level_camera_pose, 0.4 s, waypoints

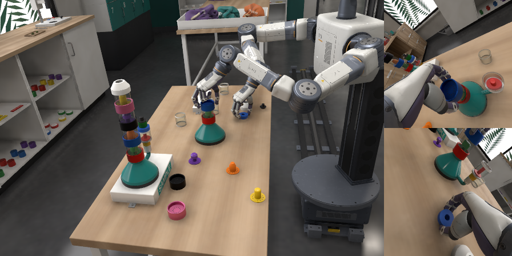R 173 736 1391, 0 100 0, -91 0 -42, 39, tips 15 20 124, 24 73 125, 6 74 125, -10 40 59, -21 40 53. L 6 587 1237, 0 100 0, 99 0 16, 62, tips 15 -8 125, 24 -85 125, 6 -86 125, -10 -40 65, -21 -40 59. Camera 756, -5 49 87, 99 10 0
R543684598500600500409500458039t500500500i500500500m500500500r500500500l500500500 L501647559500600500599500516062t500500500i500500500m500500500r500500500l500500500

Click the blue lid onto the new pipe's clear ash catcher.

R541673596500600500409500458024t501511498i499494499m500494498r500501498l500501498 L502640556500600500599500516045t500489500i500511500m500511500r500500501l500501501
